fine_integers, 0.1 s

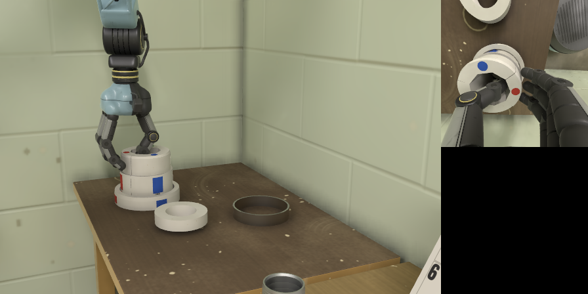R 661 22 891, -2 2 -100, -89 45 2, 30, tips 0 -26 175, 30 21 178, 0 27 178, -30 21 178. Camera -86 -903 1206, 74 63 -24, 65 -76 0
66108,2178,89094,16421,-26721,-348,3001,0,-2588,17550,3034,2054,17798,0,2743,17796,-3034,2056,17805

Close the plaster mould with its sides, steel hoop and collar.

66022,2200,89679,16418,-26722,-346,4209,0,-3188,17550,3034,3019,17801,0,3274,17794,-3034,3019,17807
